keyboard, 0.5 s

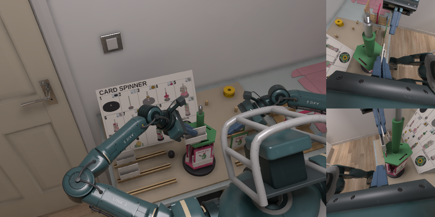R 188 939 762, -76 61 -23, -29 0 96, 0. L 51 919 750, 68 70 21, 28 1 -96, 2. Base. Camera 1202, -4 73 69, 100 6 0

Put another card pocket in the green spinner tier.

L> d28 f2 w10 x2
